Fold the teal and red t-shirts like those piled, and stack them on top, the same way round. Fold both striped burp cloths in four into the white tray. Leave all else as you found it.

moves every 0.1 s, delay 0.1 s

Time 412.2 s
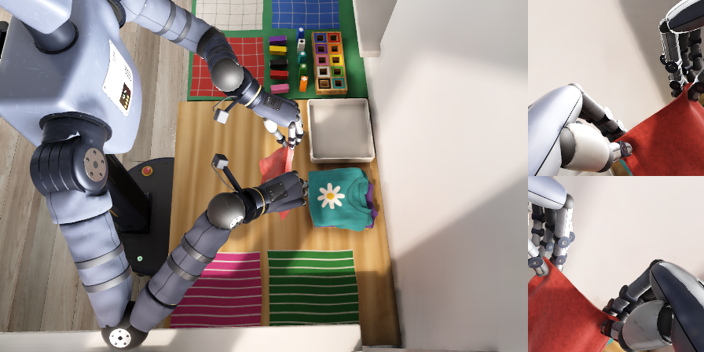C568 R523725336525592531588466531001t516536625i522553626m502552626r487548622l472549609e439721259 L522725364527592471410534525002t517462625i521445627m507446628r488453622l472451609e469737447

hold
hold
hold
hold
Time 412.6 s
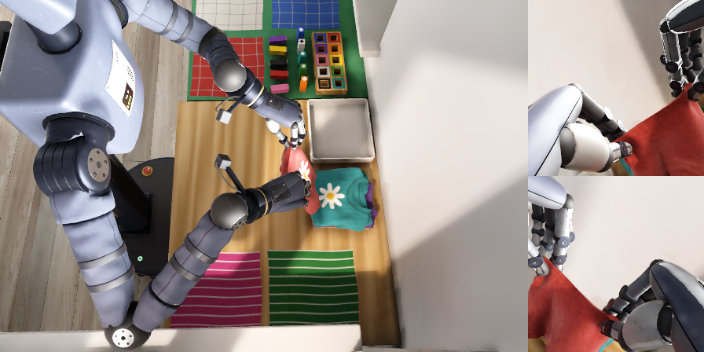C568 R523725336525592531588466531001t516536625i522553626m502552626r487548622l472549609e439721260 L522725364527592471410534525002t517462625i521445627m507446628r488453622l472451609e469737447

hold
R517501500501500496500 L517501500499500496500
R534501500502500493500 L534501501498500492500
R542502501503500491500 L542502502497500491500
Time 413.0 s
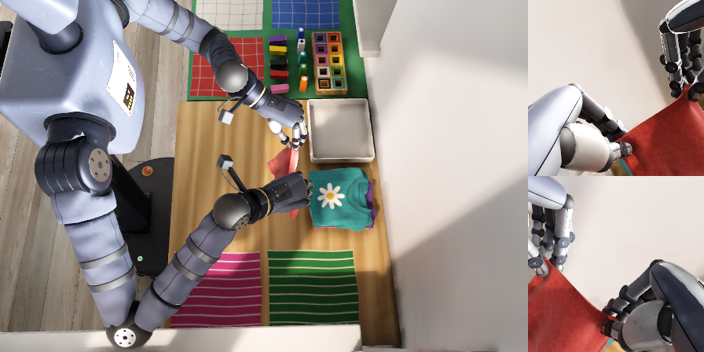C568 R526726336527591531588464531001t516536625i522553626m502552626r487548622l472549609e440722261 L525726364528591471410536525002t517462625i521445627m507446628r488453622l472451609e469737448

R543503501503500491500 L543503501497500491500
R540503500503500491500 L540503500497500491500
R536501500503500491500 L536502500497500491500
R534502500503500491500 L534501501497500491500e504496501
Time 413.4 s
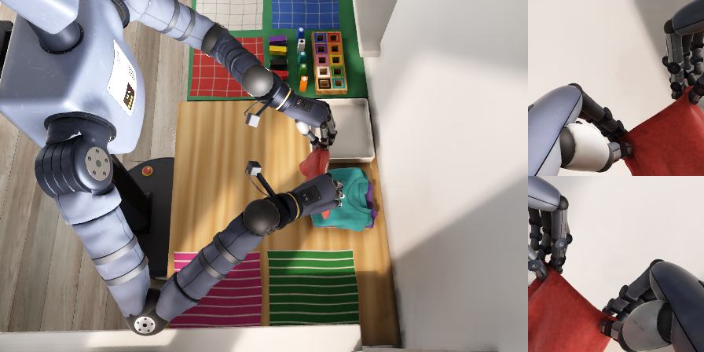C568 R545727337537586535583452530001t516536625i522553626m502552626r487548622l472549609e447726267 L544727364539586468415548524002t517462625i521445627m507445628r488453622l472451609e471735449

R534502500503500492500 L534502501497500492500e505495500
R533503501503500492500 L534503501497500492500e504496498
R533503500503501492500 L533503501497500492500e504497495
R532503500503501492500 L532502500497500492500e504497493
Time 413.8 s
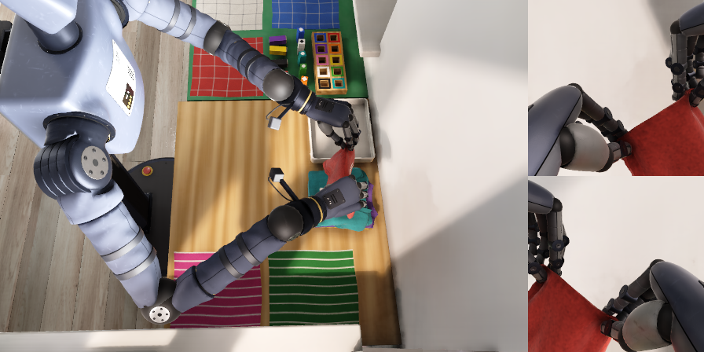C568 R560727337547579539576442527001t516536625i522553626m502552626r487548622l472549609e453728273 L559728365549580465422558522002t517461625i521445627m507445628r488453622l472451609e473733449

R532502500503500492500 L531501500497500491500e505497491
R531503500502500492500 L531502501498500492500
R529503501502500492500 L530503501498500492500
R526503501502500493500 L527503501497499492500
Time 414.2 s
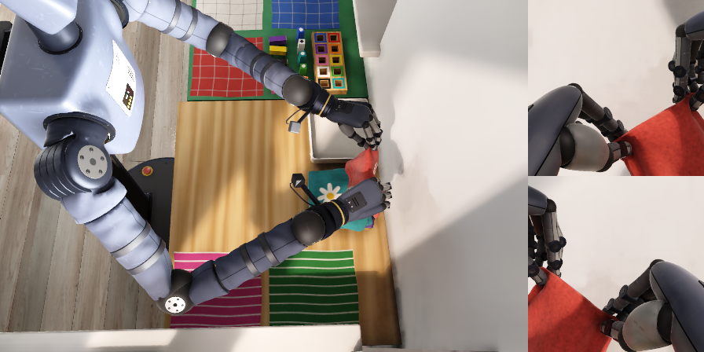C568 R574728338555572542569432525001t516537625i522553626m502552626r487548622l472549609e461728277 L573729365558572462429567520001t517461625i521444627m507445628r488453622l472451609e475731446

R523503500502500494500 L523504501498499493500
R518503501502500494500e514488501 L518504501498500494500
R514505499502501494500e510492502 L514504501498500495500
R511508499502501495500e505505510 L510507501499500496500
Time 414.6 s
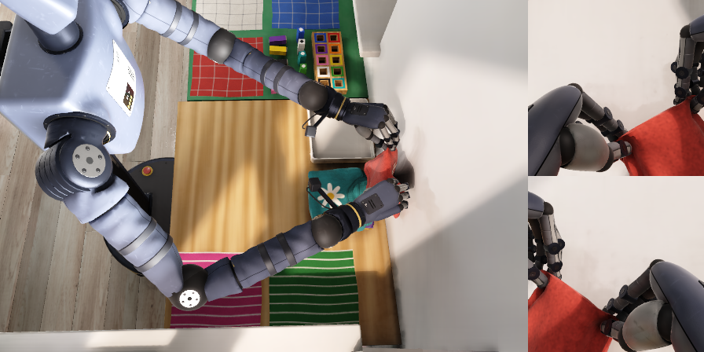C568 R584730338562565544563425523001t516537625i522553626m502552626r487548622l472549609e468723279 L584730365565565460436575518001t517461625i521444627m507445628r488453622l472451609e476731440

R508510499501500496500e500517519 L507509500499500496500
R505513500501500496500 L505514500499499496500
R504516500501500496500 L504517500499499496500e491507484
R503521500501500497500 L503520501499500497500
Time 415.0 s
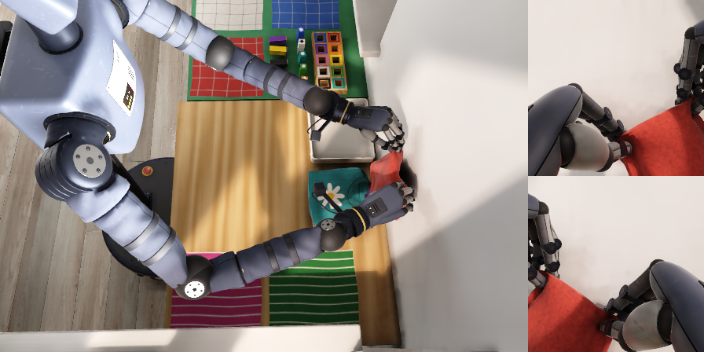C568 R588734338566560545558421520001t516537625i522553627m502552626r487548622l472549609e468728286 L587734365569560459440579517001t517461625i521444627m507445628r488453622l472451609e475733434

R502520500 L502520501499500498500
R500513501500500499500 L500514500
R500504500 L499504499500500499500
hold
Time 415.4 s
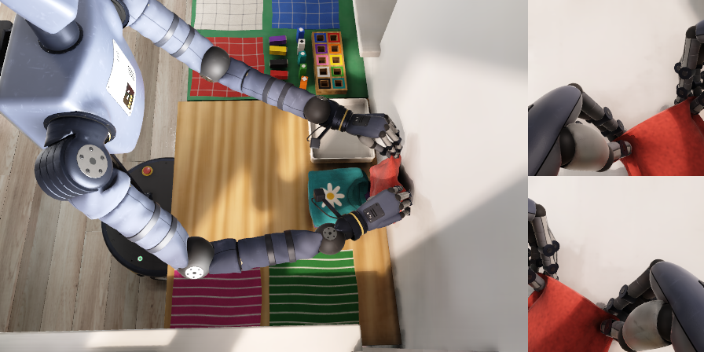C568 R589741338567558546556419520001t516537625i522553627m502552626r487548622l472549609e467736297 L588742365570558459443580516001t517461625i521444627m507445628r488453622l472451609e471735428

hold
hold
hold
hold
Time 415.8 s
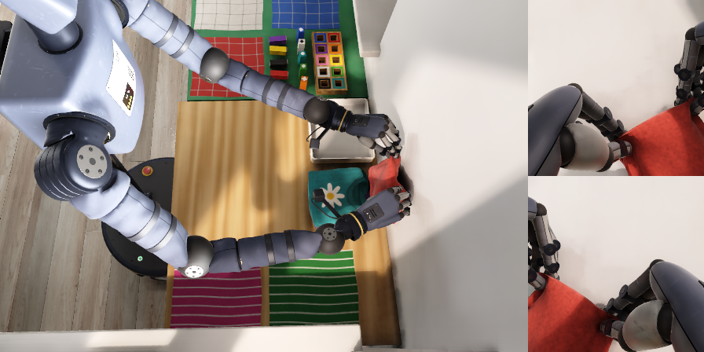C568 R589742338567558546556419520001t516537625i522553627m502552626r487548622l472549609e467736297 L588742365571558459443581516001t517461625i521444627m507445628r488453622l472451609e471735427

hold
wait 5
R499501500 L500500501
R496505500 L497505501500500501500
R494509500500500501500 L494509500
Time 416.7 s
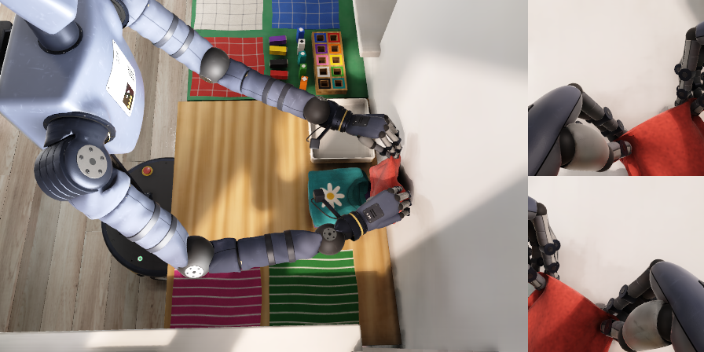C568 R589742338567558546556419520001t516537625i522553627m502552626r487548622l472549609e467736297 L588742365571558459443581516001t517461625i521444627m507445628r488453622l472451609e471735427

R492509500499500502500 L492510500501500502500
R491508500499500502500 L491507500501500502500e498503511
R489506500499500503500 L490506500501500503500e499503515
R489504500499500503500 L489504500500500503500e500503516
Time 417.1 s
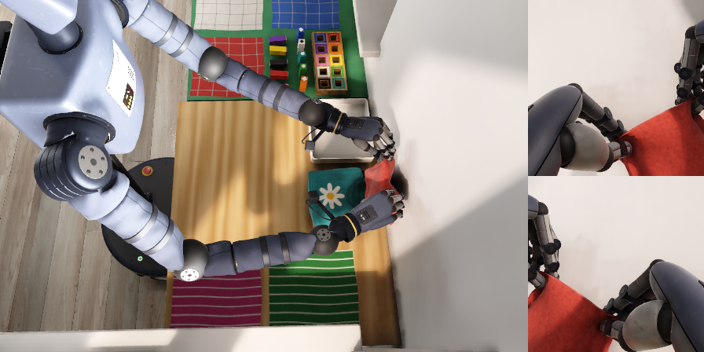C568 R586746338566560545558421520001t516537625i522553627m502552626r487548622l472549609e464737295 L585746365569560460441579517001t517461625i521444627m507445628r488453622l472451609e470737430

R488502499499500503500 L488503500500500503500e500501518
R486503500499500503500 L486502499501500503500e500500518
R485503500499500503500 L485503499501500503500e499501517
R485503500499499503500 L485504500501501503500e498502515
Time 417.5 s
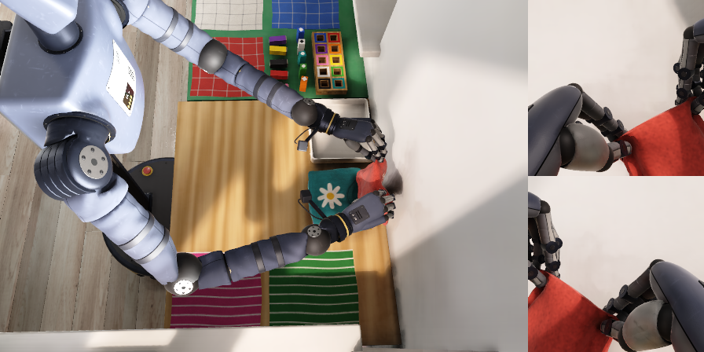C568 R580748338563564544562424522001t516537625i522553627m502552626r487548622l472549609e461735287 L579747365566564460437576517001t517461625i521444627m507445628r488453622l472451609e469737437

R486503500499499503500 L486505500501501503500e497502512
R485506500499500503500 L486507500501500503500e496503510
R485508500499500503500 L485509500501500503500
R485509500499500503500 L484510499501500503500
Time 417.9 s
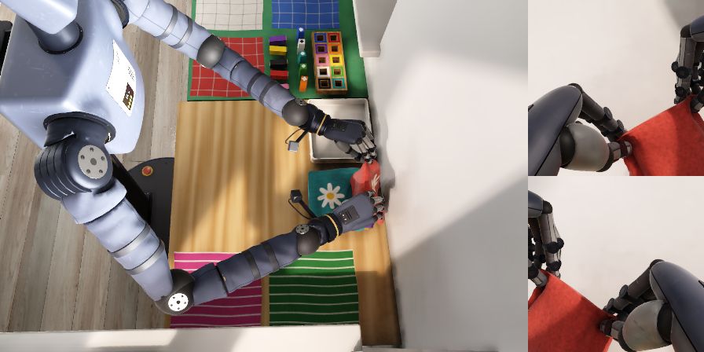C568 R574750337560567543565428523001t516537625i522553627m502552626r487548622l472549609e459729277 L573750365563567461434573518001t517461625i521444627m507445628r488453622l472451609e468739442

R484511500499500503500 L485510500501500503500
R484512500499500503500 L484512499501500503500
R484513500499499503500 L485512500501500503500
R485512500499499503500 L485513500500500503500
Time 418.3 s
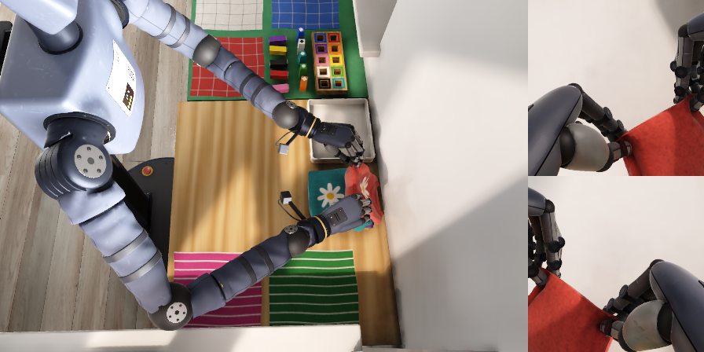C568 R567755337557571542568431524001t516537625i522553626m502552626r487548622l472549609e459720269 L566755364560571462430569519001t517461625i521444627m507445628r488453622l472451609e464741445

R484514500499500503500 L485514500500500503500
R485514500499500503500 L485515499501500503500
R485516500499500503500e492502497 L485515500501500503500
R486515501499500503500 L486515500501500503500
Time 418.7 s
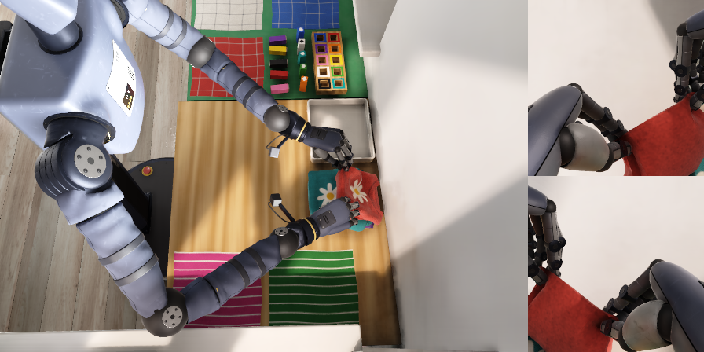C568 R560761337554574541571434525001t516537625i522553626m502552626r487548622l472549609e457718266 L559761364557574463427566520001t517461625i521444627m507445628r488453622l472451609e460744446

R491509500 L491510500
hold
R500501500
hold
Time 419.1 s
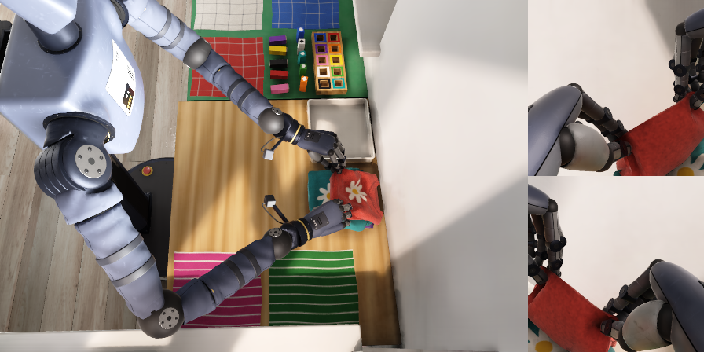C568 R557765337552575540572436525001t516537625i522553626m502552626r487548622l472549609e455719265 L556765364555575463426564520001t517461625i521444627m507445628r488453622l472451609e457746446

hold
hold
R494505500 L494506500
R488511500500500501500 L488512500500500501500
R486514500499500502500 L486514499500500502500
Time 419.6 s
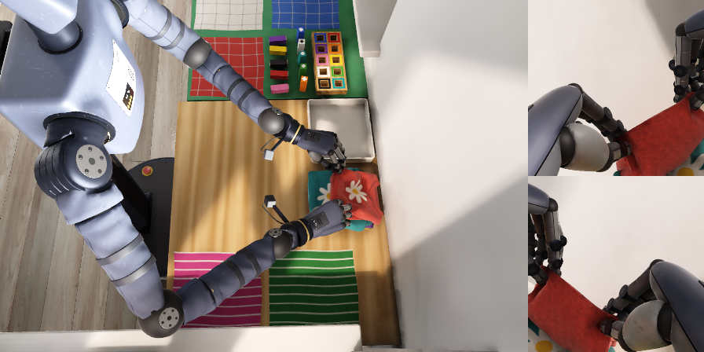C568 R556766337552575540572436525001t516537625i522553626m502552626r487548622l472549609e454719265 L556766364555575463426564520001t517461625i521444627m507445628r488453622l472451609e456746446

R487512500 L487512500501500502500e493504503
R488513500499500502500 L488512500e493503503
R488512500 L489512500500500501500e492504502
R489511500500500501500 L489511500500500502500e491504500
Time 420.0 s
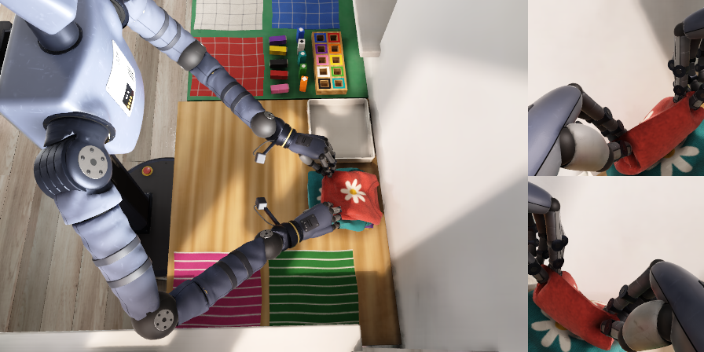C568 R551772337550577540574438526001t516537625i522553626m502552626r487548622l472549609e451721265 L550771364553577464425562521002t517461625i521444627m507445628r488453622l472451609e452748447

R489511500500500502500 L489511500
R490509500 L490510500501500502500
R490509500499499501500 L490510500
R491509500499499501500 L491509500
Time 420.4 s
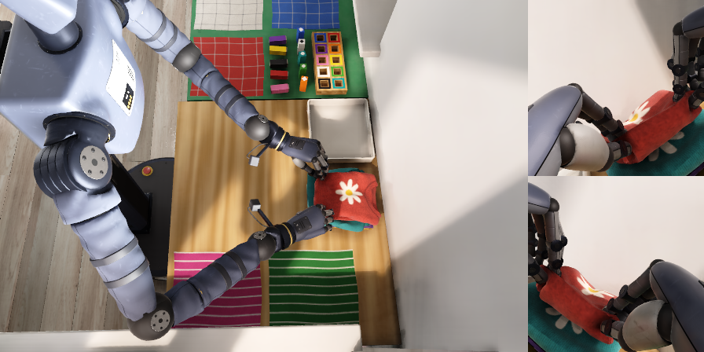C568 R546776337549578539575440526001t516537625i522553626m502552626r487548622l472549609e449722264 L545776364551578464423560521002t517461625i521444627m507445628r488453622l472451609e448750447

R492508500499500502500 L492508500500500501500
R494505500 L495505499
hold
hold
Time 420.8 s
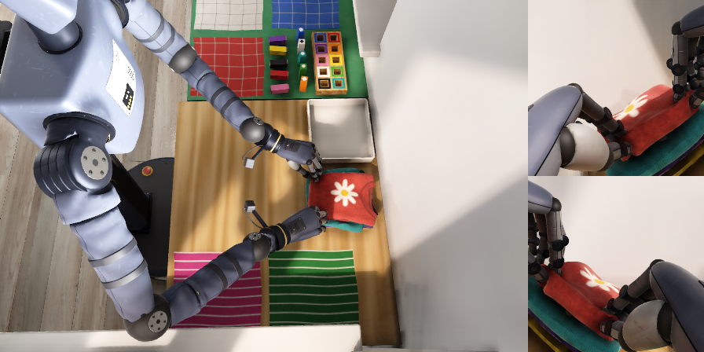C568 R543779336547579538576441527001t516537625i522553626m502552626r487548622l472549609e447722264 L542780364550579465422559521002t517461625i521444627m507445628r488453622l472451609e445751446

hold
hold
L499499500
hold
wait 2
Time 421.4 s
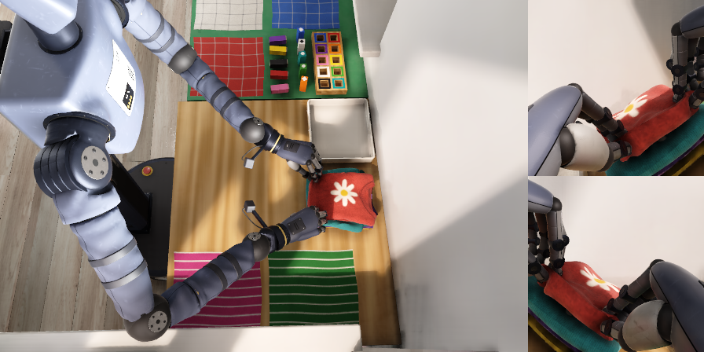C568 R543779336547579538576442527001t516537625i522553626m502552626r487548622l472549609e447722264 L542779363550579465422559521002t517461625i521444627m507445628r488453622l472451609e445751446

hold
L500500501500500501500
R500499500500500501500t502529487i498482492m502494496r500503500l499504501 L500499501501500502500t501472486i499519492m498512493r500497500l499497500
R501499500500500502500t500509496i499499498m501506499r500511501l498513502 L501498500501500502500t499492495i500502498m497498497r499486501l498488501
R501499500499500502500t500490499i501514499m501517500r500521501l499520501 Lt497512499i499487499m498490497r499479501l500478500
R500499500499500502500t500483500i503516500m501519500r500521500l501520500 L500500500500500502500t497517500i495483499m498487499r500479500
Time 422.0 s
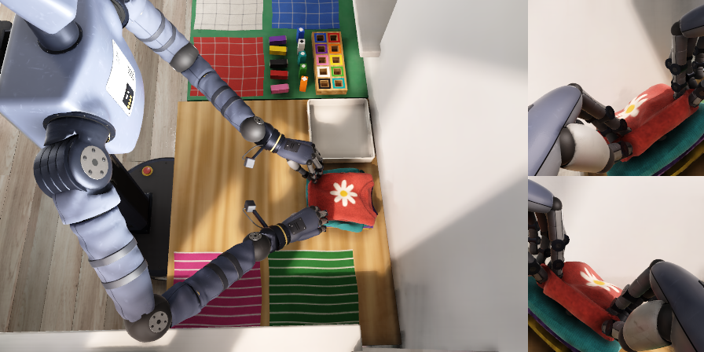C568 R543779336546580538577443527002t515538624i517555627m503554625r487552622l471554610e448721263 L542779364549580465421557522003t518462625i526445627m506444628r487448622l471446610e447751447

Rt500481501i502517499m501515500l502511499 L500499500t498519500i497483498m499486498
R500498500500500501500t500490500i501508499m500506500l501506499 L501498500501500502500t499510500i498492499m499491499r501494499l501494499
R500499501499500502500t500498500i500502499m500501500 Lt500502500i500498500
L500499500500501501500m500499501
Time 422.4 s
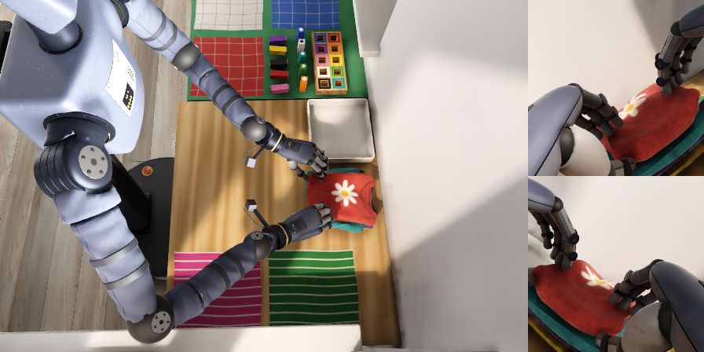C568 R543779336544581538578444528037t515520624i521573625m504573625r487572622l472573610e450719263 L542779364547582466420555522038t515480624i521426625m504428625r487428622l472428609e448750448

Li500501500l500499500
L500500500500500500500i500501500
L500500500
hold
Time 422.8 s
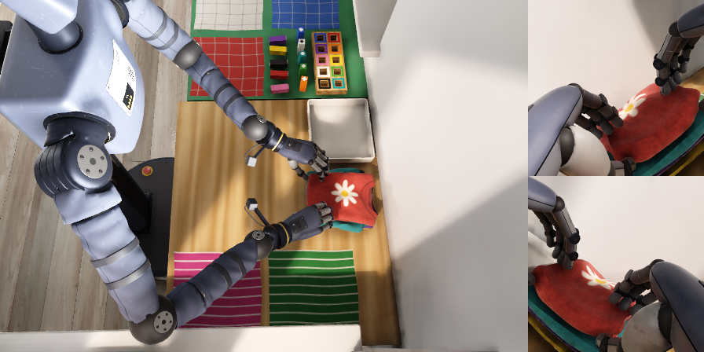C568 R543779337543582537579446528036t515521624i521573625m504573625r487573622l472574609e451718262 L542779364546582466419555523037t515479625i521427625m504427626r488427622l472425609e449750448

hold
R498496500 L497496500500500501500
R494492499500500501500 L494492501
R491490499 L491490501500500501500
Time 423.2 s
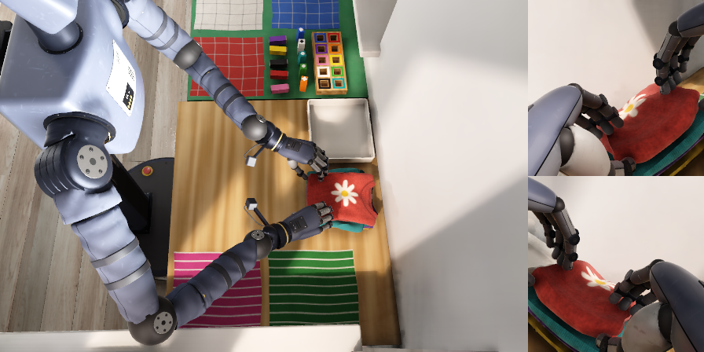C568 R542778337543582537579446528036t515521624i521573625m504573625r487573622l472574609e451717262 L541778364545582466419554523037t515479625i521428625m504427626r488427622l472425609e449750449

R490491499500500501500 L489491501
R489492499 L489492501501500501500
R488491497499500502500 L488492501501500502500
R486492497 L486491502e499499509
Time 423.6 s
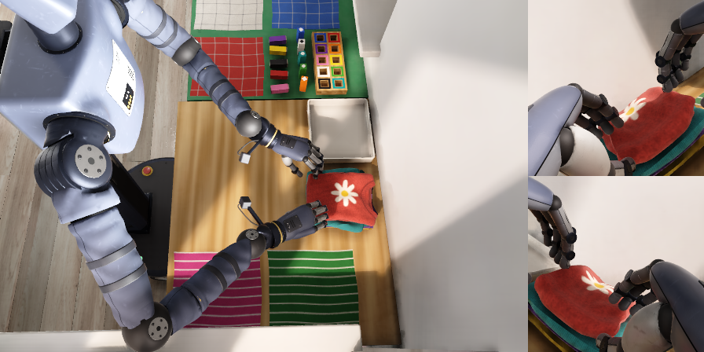C568 R538774336542583537580447528036t515521624i521573625m504573625r487573622l472574609e450712259 L537774364544583466418553523036t515479625i521428625m504427626r488427622l472425609e448750451

R486491497500500502500 L485491503500500501500
R483492497500500502500 L484491503500500502500
R484491497 L483492502
R490495498 L489495502
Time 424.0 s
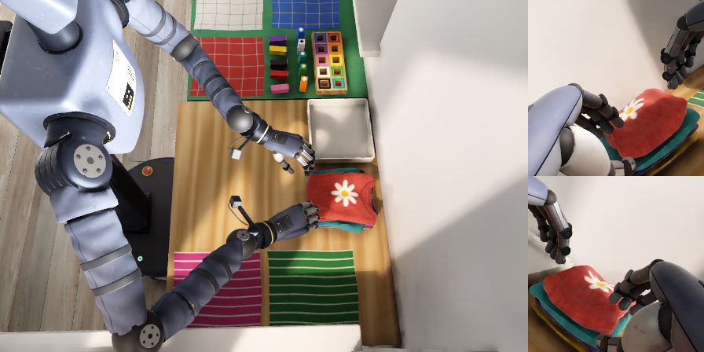C568 R531770334540584536582450528036t515521624i521573625m504573625r487573622l472574609e448707255 L530770365542584466417550523036t515479625i521428625m504427626r488427622l472425609e447750455

hold
R500500501
hold
hold
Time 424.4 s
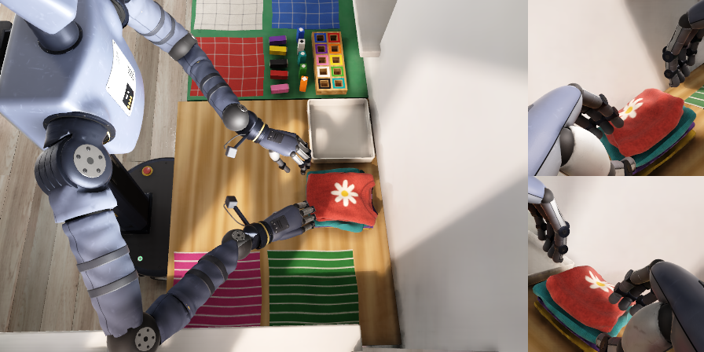C568 R529770334540584536582450528036t515521624i521573625m504573625r487573622l472574609e446705253 L528770365542584467417550523036t515479625i521428625m504427626r488427622l472425609e445750456

hold
Rt500492500i500508500m500508500r501509499l500509500 L491500514502499502500t500494500i500505500m500506500r500506500l500506500
Rt500483500i500517500m500516500r501513500l501514500 L482500529504497504500
Rt500478500i500521501m500518501r500520500l501518497 L477500536505496505500t500495500i500505500m500506500r500506500l500506500
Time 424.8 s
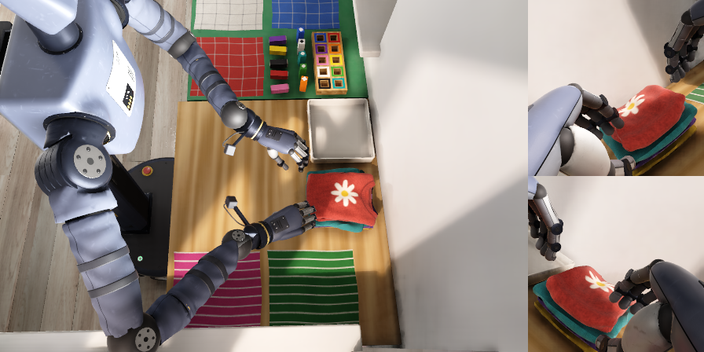C568 R529770334540584536582450528045t515517625i521577625m504577625r487578622l472580610e446705253 L526770369540586469415548523031t515476625i521431625m504431626r488430622l472428609e444750458

Ri500515500m500516500r500516500 L477500535505496505500t500499500i500501500m500501500r500504500e487495529
Rl500507497 L477501533505497505500t500493498i500503499m500502499l500502500
Rl500502499 L477502532505497505500t500498500i500502500m500502500
L477502531505497505500t500496499i500502500m500502500
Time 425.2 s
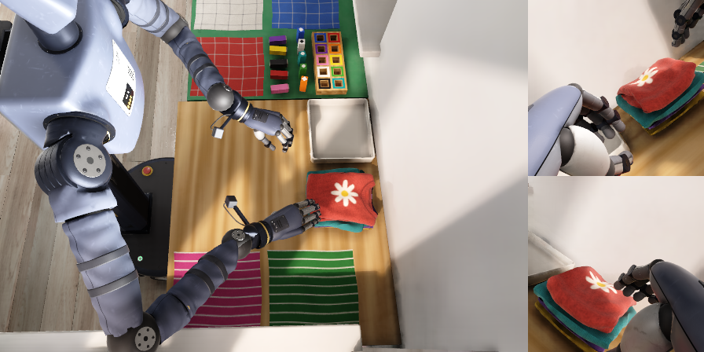C568 R529770334540584536582450529083t515498625i521596625m504596626r488596622l473595606e446705253 L515770384536591477411540521021t515470624i521434625m504434625r488435622l472433609e438748470

L477502530504496505500t501492498i500504499m500503499
L477502530504496506500t500501500i500501500m500500499
L476503529505497506500m500499500
L476505527505497506500e486488522
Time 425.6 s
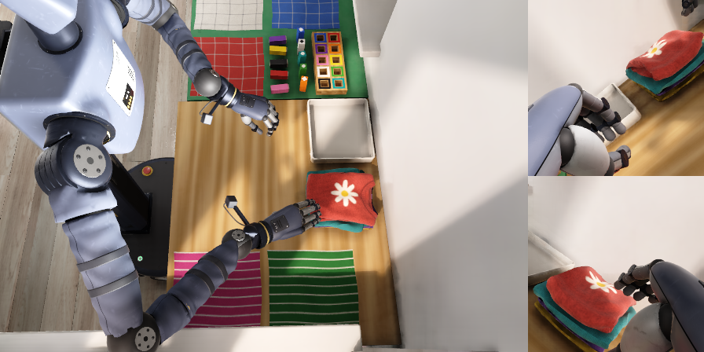C568 R529769334540584536581450529084t515497624i521596625m504596625r488596622l473595606e446705253 L505771398529594484407532519016t515467623i521437625m504436624r488435622l472433609e430745479

L476505526504497506500t500502501e486488521
L475506526504496506500e485488520
L474507526504496506500
L475508525504497506500
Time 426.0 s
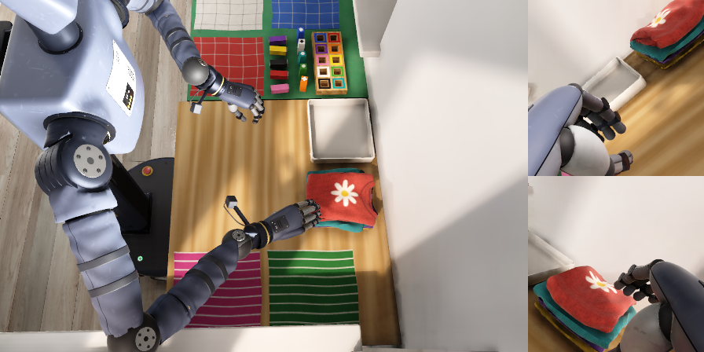C568 R529770334540584536582450529084t515497624i521596625m504596625r488596622l473595606e446705253 L494773409521597491404523515020t515471624i521436625m504435625r488435622l472433609e423740488

L475508524504497506500
L474509523504497506500
L476509521503497506500
L485506512502498504500
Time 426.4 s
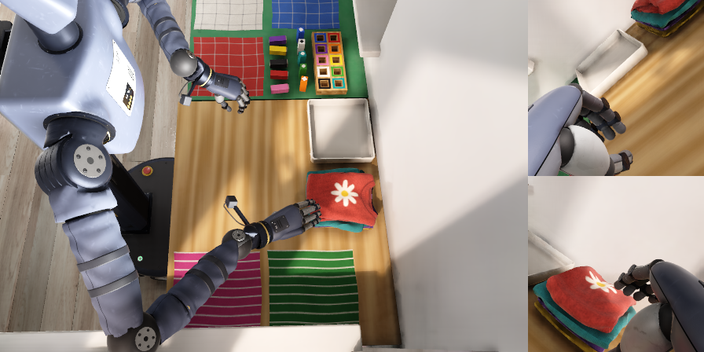C568 R529770334540584536582450529084t515497624i521596625m504596625r488596622l473595606e446705253 L482777420513599497402513512020t515471624i521436625m504435625r488435622l472433609e416734496

L495502504501499502500
L500500500
hold
hold
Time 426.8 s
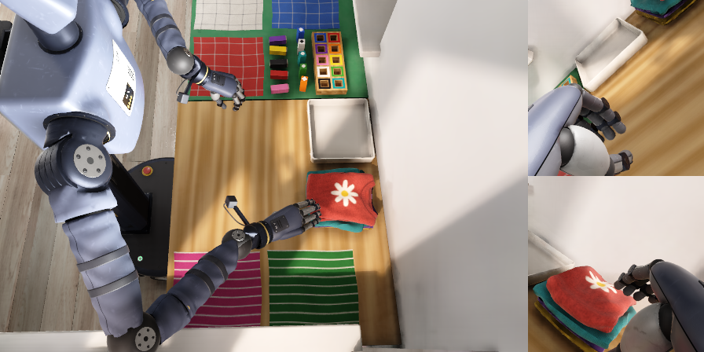C568 R529770334540584536582450529084t515497624i521596625m504596625r488596622l473595606e446705253 L480778422510599499401510511020t515471624i521436625m504435625r488435622l472433609e413732498

R499499502500499500500
R499497507501498500500
R498495514502496499500
R496493522504494498500e499511504
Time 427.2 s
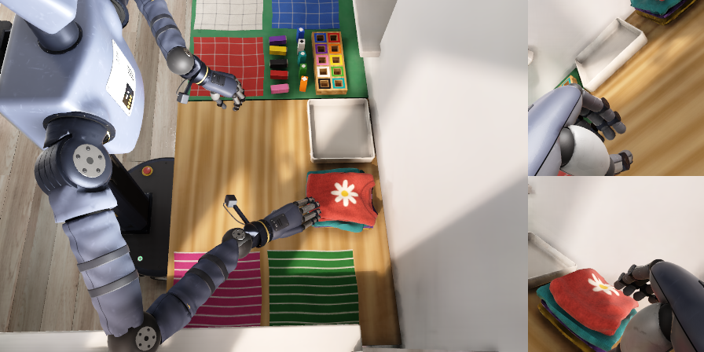C568 R529769336539584538581449530084t515497624i521596625m504596625r488596622l473595606e447705254 L479778422510599499401510511020t515471624i521436625m504435625r488435622l472433609e414732498

R494490528505492497500e497515506
R491487532506490496500e496517507
R490484535507489496500e496520509
R488483536508488496500e494523510
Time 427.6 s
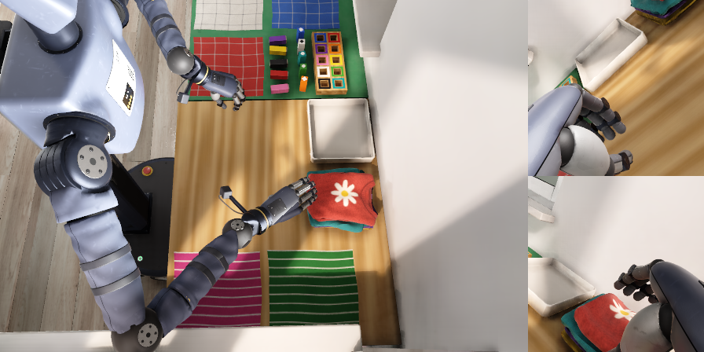C568 R526764349537579549574443536084t515497624i521596625m504597625r488596622l473595606e446711256 L480778422510599499401510511020t515471624i521436625m504435625r488435622l472433609e414732498

R487481536508488495500e491525512
R485481533507489494500e487527514
R485481528506490494500e483529515
R485483521505491494500e479530517 L499500500
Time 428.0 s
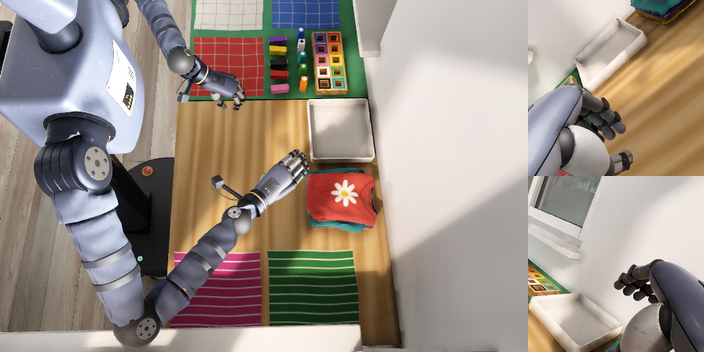C568 R520756364533570563563434541084t515497624i521596625m504597625r488596622l473595606e443721261 L480778422510599499401510511020t515471624i521436625m504435625r488435622l472433609e414732498

R486485514504493494500e474530518
R488491506501495495500e470530520
R490497497499498497500e466528521
R491503488496501498500e463524521
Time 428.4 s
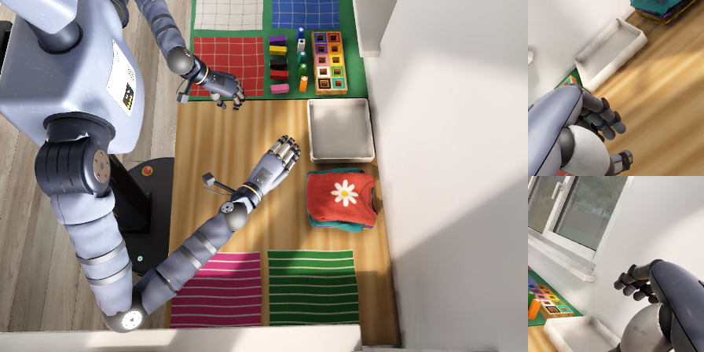C568 R514750369532565569553428544084t515497624i521596625m504597625r488596622l473595606e432733268 L479778422510599499401510511020t515471624i521436625m504435625r488435622l472433609e414732498

R492510479494503500500e460520521
R492517470492506502500e458516521
R491525462489509505500e456512521
R487530455487510508500e456508521
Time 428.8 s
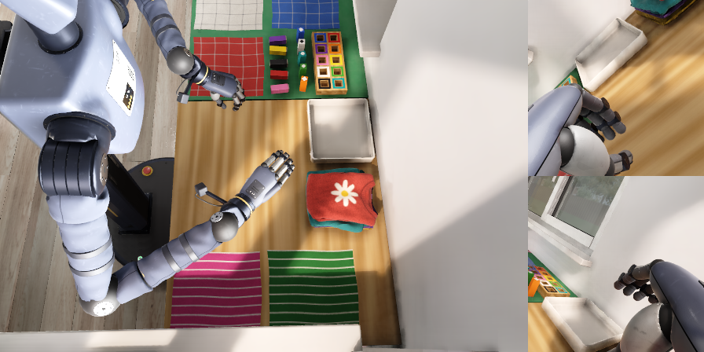C568 R510756358535572559557433547084t515497624i521596625m504597625r488596622l473595606e415742277 L479778422510599499401510511020t515471624i521436625m504435625r488435622l472433609e414732498

R483533449486511510500e456504521
R478536444485513512500e457500520
R473536442485513513500e459497519
R468533442485513514500e462494518
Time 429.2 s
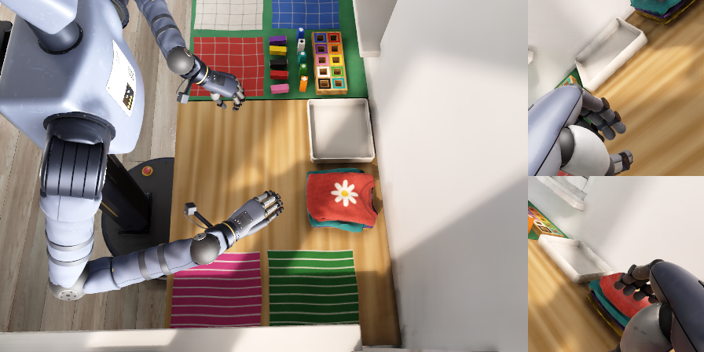C568 R502771334531588536575454548084t515497624i521596625m504597625r488596622l473595606e396744285 L479778422510599499401510511020t515471624i521436625m504435625r488435622l472433609e414732498

R464530444486513515500e466492517
R462526448487512515500e470491516
R463521454488511514500e475492514
R466515461490510512500e479492511
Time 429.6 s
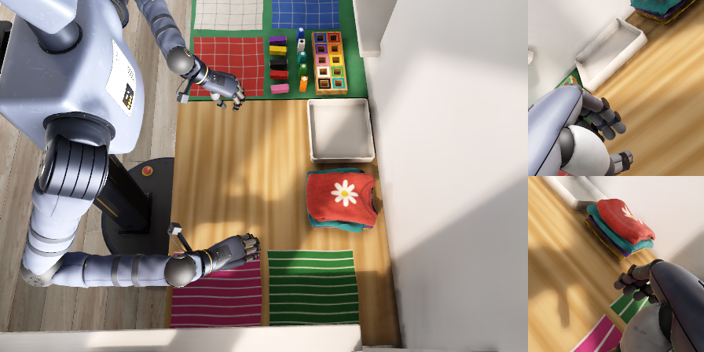C568 R486784309515598513590480539084t515497624i521596625m504597625r488596622l473595606e380740292 L479778422510599499401510511020t515471624i521436625m504435625r488435622l472433609e414732498

R471511469492508510500e484493509
R478508477494506508500e489495507
R486504485496504505500e493497504
R494501493
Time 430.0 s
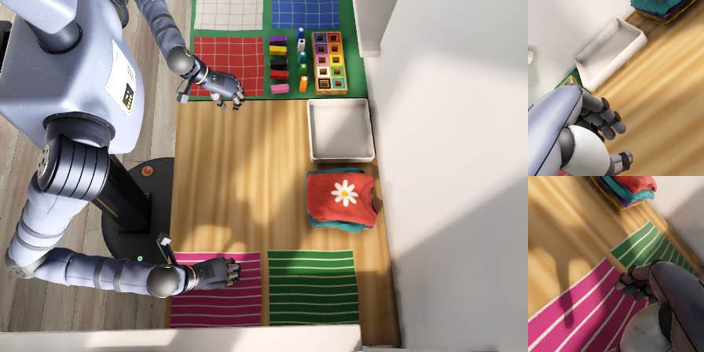C568 R474789296503600502596497529084t515497624i521596625m504597625r488596622l473595606e372737296 L479778422510599499401510511020t515471624i521436625m504435625r488435622l472433609e414732498

R499500499
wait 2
R500500500
R500505500
R500513500499500501500
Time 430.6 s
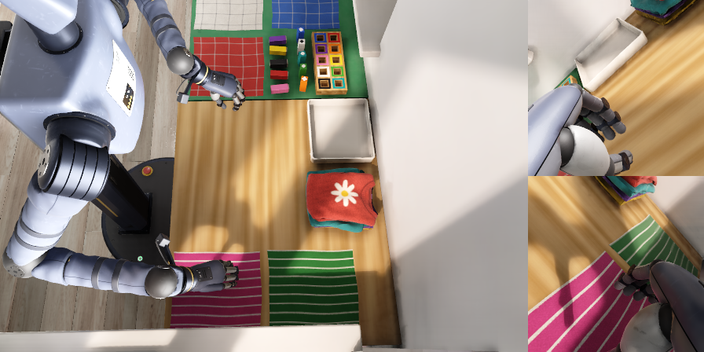C568 R473789295502600501596498529084t515497624i521596625m504597625r488596622l473595606e371736297 L479778422510599499401510511020t515471624i521436625m504435625r488435622l472433609e414732498

R500517500
R500516500
R500514500
R500512500
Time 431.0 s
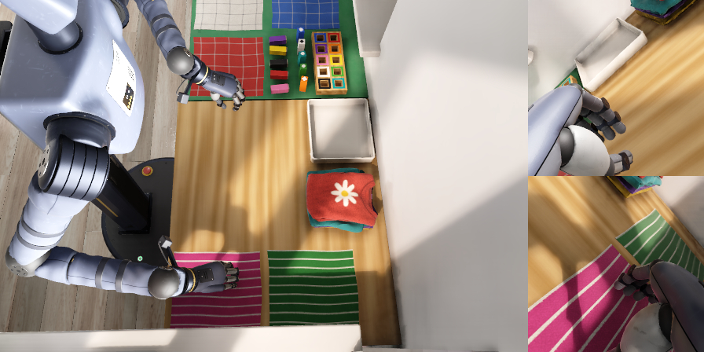C568 R473795295501600500596499529084t515497624i521596625m504597625r488596622l473595606e372738298 L479778422510599499401510511020t515471624i521436625m504435625r488435622l472433609e414732498

R500509500
R500506501
R500504500
hold
